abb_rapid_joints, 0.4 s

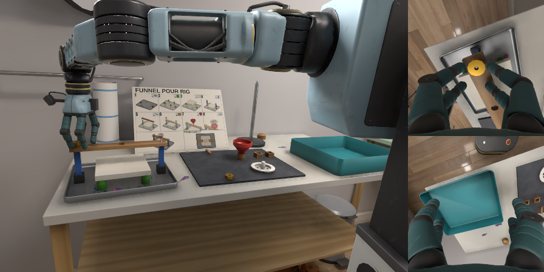R joints 109 54 -93 108 -76 98 145, 441 -207 289, 0 0 -100, 0 100 0, 112, tips 19 -66 131, 19 66 131, -19 66 131, -19 -66 131. L joints 97 106 -103 71 -90 83 -36, 252 705 133, 0 0 -100, 100 -2 0, 33, tips 19 25 131, 19 -25 131, -19 -24 131, -19 24 131. Torso joints 715. Base. Camera -390 389 338, 96 -4 -26, -3 -100 6
T_ROB_R: MoveAbsJ [108.9,53.6,-93.4,108.2,-75.6,97.8,145.3], vmax, fine, tool0;
T_ROB_R: g_MoveTo 111.7;
T_ROB_R: Set_thumb [18.6,-65.9,131.2];
T_ROB_R: Set_index [18.6,65.7,131.2];
T_ROB_R: Set_middle [-18.6,65.7,131.2];
T_ROB_R: Set_ring [-18.6,-65.7,131.2];
T_ROB_L: MoveAbsJ [97.2,106.4,-103.4,70.9,-89.9,83.2,-36.4], vmax, fine, tool0;
T_ROB_L: g_MoveTo 33.0;
T_ROB_L: Set_thumb [19.0,24.6,130.6];
T_ROB_L: Set_index [18.6,-24.7,131.1];
T_ROB_L: Set_middle [-18.6,-24.1,131.0];
T_ROB_L: Set_ring [-18.6,24.0,131.0];
Set_torso [715.2];
Set_base [0.0,0.0,0.0];

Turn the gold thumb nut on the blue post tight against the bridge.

T_ROB_R: MoveAbsJ [109.0,53.6,-93.3,108.2,-75.5,97.8,145.3], vmax, fine, tool0;
T_ROB_L: MoveAbsJ [94.8,101.8,-102.7,65.1,-87.4,82.3,19.3], vmax, fine, tool0;
T_ROB_L: g_MoveTo 32.7;
T_ROB_L: Set_thumb [19.0,25.2,130.6];
T_ROB_L: Set_index [18.6,-25.3,131.2];
T_ROB_L: Set_middle [-18.6,-23.9,131.1];
T_ROB_L: Set_ring [-18.6,23.8,131.1];
